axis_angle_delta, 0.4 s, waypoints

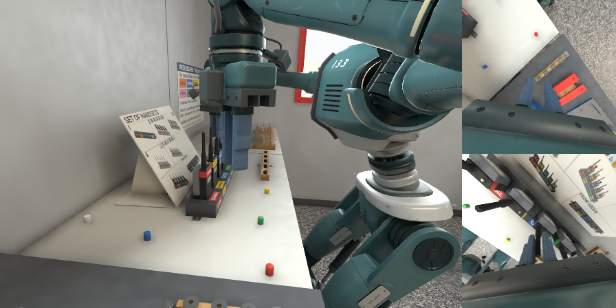R 454 -99 193, -1 0 -100, 84 -55 0, 14. L 329 395 252, 0 0 -100, -57 82 0, 22. Base. Camera 288 727 346, 13 -96 -26, -99 -14 2

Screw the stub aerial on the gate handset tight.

right position: -0.1 0.0 0.0; rotation: 0.01 0.00 1.00 55.3
left position: 0.0 0.0 0.0
base: 0.0 0.0 0.0
